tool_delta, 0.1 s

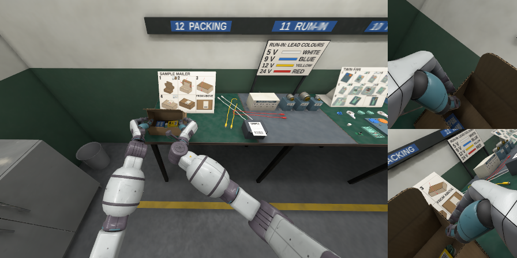R -62 537 590, -38 28 88, 89 -17 43, 0, tips 22 46 154, 24 68 156, 9 56 79. L -280 540 600, 40 29 87, 88 16 -46, 0, tips 23 -43 154, 24 -70 156, 9 -56 79. Base. Head 0 46. Camera 647, 0 72 70, 100 0 0

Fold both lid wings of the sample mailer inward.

R498498502502499500500t502519494i504480493m500500500 L499501502499500500510t499507499i499488499m500500506 B500500500
